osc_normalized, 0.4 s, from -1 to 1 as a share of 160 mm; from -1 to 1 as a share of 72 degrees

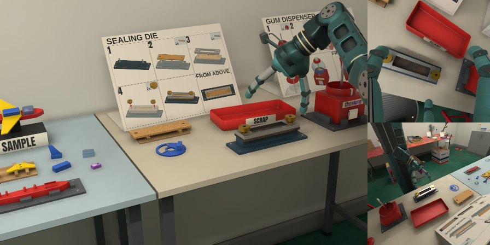R 448 -222 150, 46 -28 -84, -52 -86 0, 148, tips 0 -84 153, 73 42 153, -73 42 153. Base. Camera -109 801 517, 61 -70 -37, -76 -65 -4

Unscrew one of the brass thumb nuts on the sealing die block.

[-0.008, -0.027, -0.021, 0.071, 0.026, -0.089, -0.74, 0.000, 0.075, 0.000, -0.067, -0.040, 0.000, 0.067, -0.040, 0.001, 0.000, 0.000, 0.000]
